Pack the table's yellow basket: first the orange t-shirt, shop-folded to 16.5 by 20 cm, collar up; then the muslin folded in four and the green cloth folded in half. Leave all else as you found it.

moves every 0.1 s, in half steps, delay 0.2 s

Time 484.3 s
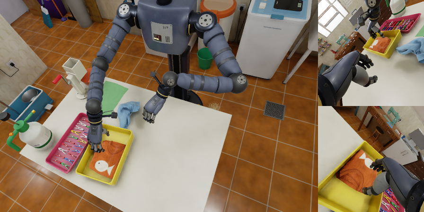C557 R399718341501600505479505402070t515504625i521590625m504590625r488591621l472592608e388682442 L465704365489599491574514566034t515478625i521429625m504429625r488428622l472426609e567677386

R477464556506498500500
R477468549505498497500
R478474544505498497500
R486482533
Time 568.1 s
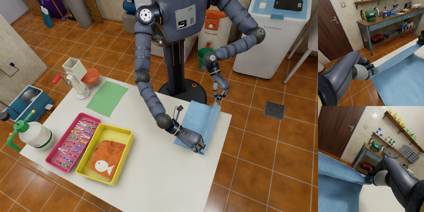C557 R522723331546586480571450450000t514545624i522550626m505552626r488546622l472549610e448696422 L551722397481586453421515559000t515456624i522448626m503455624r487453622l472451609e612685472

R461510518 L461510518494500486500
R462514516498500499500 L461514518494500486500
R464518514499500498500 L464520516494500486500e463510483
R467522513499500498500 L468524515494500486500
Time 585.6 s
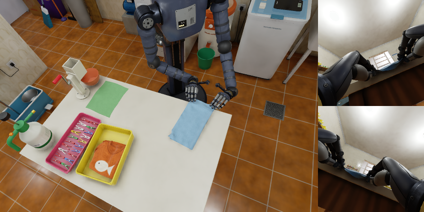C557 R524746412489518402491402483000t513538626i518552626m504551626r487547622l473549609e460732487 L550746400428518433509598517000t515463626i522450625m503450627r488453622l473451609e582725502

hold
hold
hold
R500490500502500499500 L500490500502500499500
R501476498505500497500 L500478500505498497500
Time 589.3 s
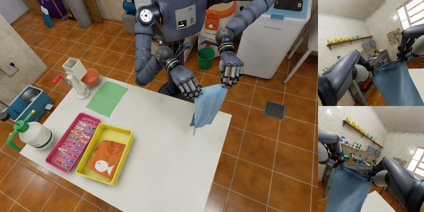C557 R520651358552570451524433429000t512540625i522549625m503551626r487547622l473549609e449699424 L547652368487570430477567571000t515462625i522451625m504450627r488453622l473451609e610618468

R502490492500494500500 L502490499
hold
hold
hold
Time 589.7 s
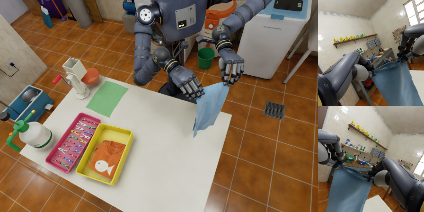C557 R521649356554570454527433431000t512540625i522549625m503551626r487547622l473549609e448696422 L547649367491570429473567569000t515462625i522451625m504450627r488453622l473451609e608616467

hold
hold
hold
hold
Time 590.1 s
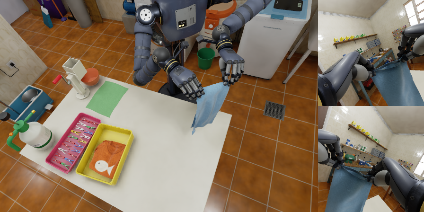C557 R521649356554570454527433431000t512540625i522549625m503551626r487547622l473549609e448696422 L548649367491570429473567569000t515462625i522451625m504450627r488453622l473451609e608617467

hold
hold
L499498502
hold
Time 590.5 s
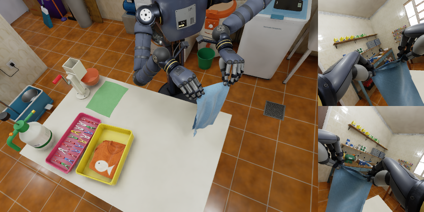C557 R521649356554570454527433431000t512540625i522549625m503551626r487547622l473549609e448696422 L548649367491570429473567569000t515462625i522451625m504450627r488453622l473451609e608617467

hold
hold
hold
hold
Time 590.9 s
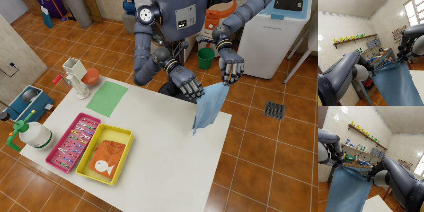C557 R521649356554570454527433431000t512540625i522549625m503551626r487547622l473549609e448696422 L547649367491570429473567569000t515462625i522451625m504450627r488453622l473451609e608616467

hold
hold
hold
hold
hold
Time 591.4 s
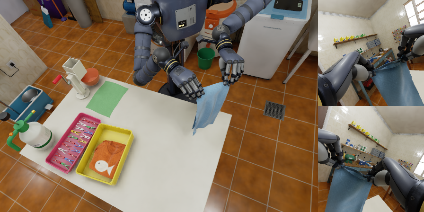C557 R521649356554570454527433431000t512540625i522549625m503551626r487547622l473549609e448696422 L547649367491570429473567569000t515462625i522451625m504450627r488453622l473451609e608616467

hold
B500500497
B500500488
L500500500 B500500477
R496500501 L496500499 B500500465
R492500500 B500500456
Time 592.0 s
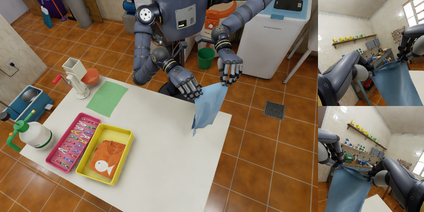C557 R516649356552570452525433430000t512540625i522549625m503551626r487547622l473549609e445696424 L543649366489570429475567570000t515462625i522451625m504450627r488453622l473451609e606616464

B500500447
B500500439
L498498501 B500500432
R498500501 B500500427
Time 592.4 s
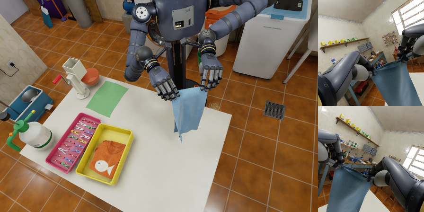C557 R489649357545570445514433427000t512540625i522549625m503551626r487547622l473549609e430696435 L517649362478570432486567573000t515462625i522450625m504450627r488453622l473451609e595617449

B500500424
B500500421
R499498502498502499500 L499500502 B500500420
B500500420
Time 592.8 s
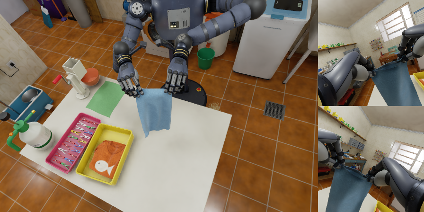C557 R451649365531570436497433425000t512540625i522549625m503551626r487547622l473549609e411696455 L480649364463570439503567574000t515462625i522450625m504450627r488453622l473451609e575616431

R501498502500500500500 Lt505461480 B500500422
B500500426
B500500431
B500500437
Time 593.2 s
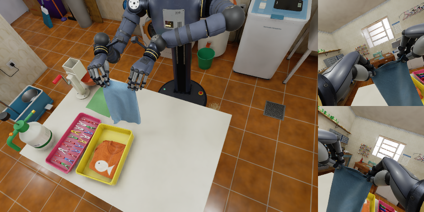C557 R415649382515570430479433429000t513540625i522549625m503551626r487547622l473549609e397696479 L442649374450570449520567572000t515462625i522450625m504449627r488453622l473451609e551617418

B500500445
L504498499 B500500454
R502500499 B500500463
R503500497 B500500473
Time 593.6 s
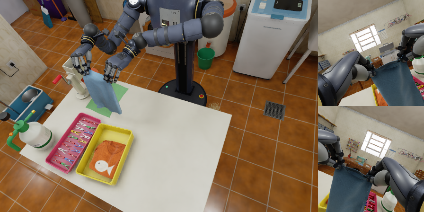C557 R392649400503570429468433433000t513540625i522549625m503551626r487547622l473549609e391696498 L418649388442570458532567567000t514462625i522450625m504449627r488453622l473451609e532617412

R503500497 L505500497 B500500485
R505498497 B502500496
L505500497 B511500506
B526500515
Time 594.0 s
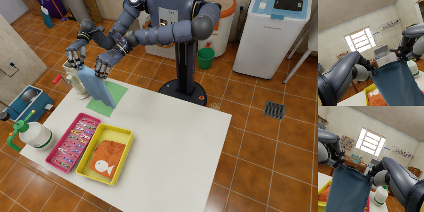C557 R386649406499570428464433435000t513540625i522549625m503551626r487547622l473549609e390696503 L411649392440570461536567565000t514462625i522450625m504449627r488453622l473451609e526617410

L498504491500500500500 B540501522
R494510484 L496508484 B549501527
B552501527
B547501524
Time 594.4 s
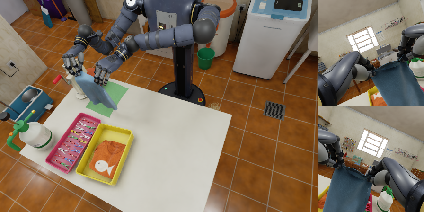C557 R387649386503570428468433433000t513540625i522549625m503551626r487547622l473549609e385696483 L412649374443570457532567567000t514462625i522450625m504449627r488453622l473451609e526617398

B536501520
R504492514 L505492512 B521500512
hold
R501492517
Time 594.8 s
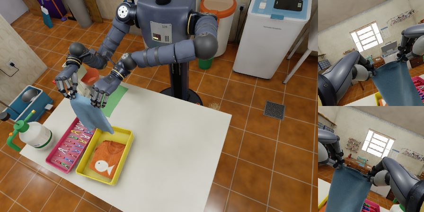C557 R388650362508570429472434431000t513540625i522549625m503551626r487547622l473549609e380696461 L414650351445570455528566569000t515462625i522450625m504449627r488453622l473451609e527617385

hold
hold
hold
hold
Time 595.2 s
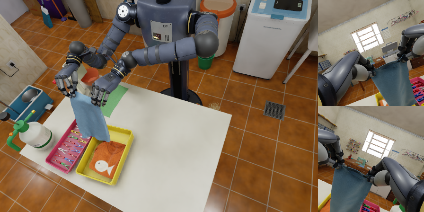C557 R388648365507570429472433432000t513540625i522549625m503551626r487547622l473549609e380696462 L414648355445570454528567569000t515462625i522450625m504449627r488453622l473451609e527617385

R500500500
L502496507
hold
hold
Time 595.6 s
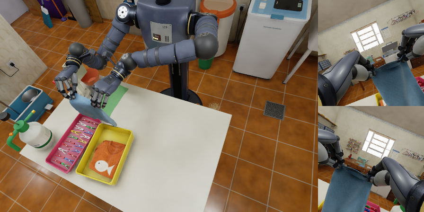C557 R388649364508570429472433431000t513540625i522549625m503551626r487547622l473549609e380696462 L414649353445570454528567569000t515462625i522450625m504449627r488453622l473451609e527617385

hold
hold
hold
hold
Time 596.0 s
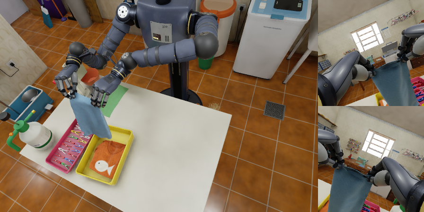C557 R388649364508570429472433431000t513540625i522549625m503551626r487547622l473549609e380696462 L414649353445570454528567569000t515462625i522450625m504449627r488453622l473451609e527617385

hold
L500500500
hold
hold
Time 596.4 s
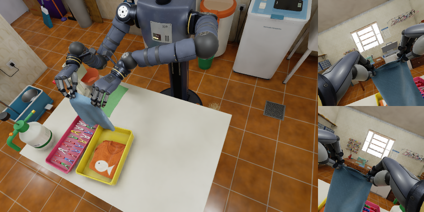C557 R388649364508570429472433431000t513540625i522549625m503551626r487547622l473549609e380696462 L414649354445570454528567569000t515462625i522450625m504449627r488453622l473451609e527617385

hold
hold
hold
hold
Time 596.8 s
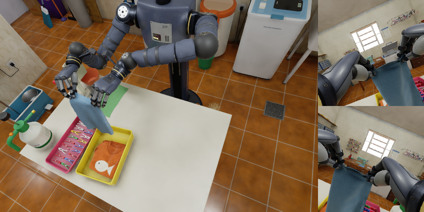C557 R388649364508570429472433431000t513540625i522549625m503551626r487547622l473549609e380696462 L414649354445570454528567569000t515462625i522450625m504449627r488453622l473451609e527617385

hold
hold
hold
hold
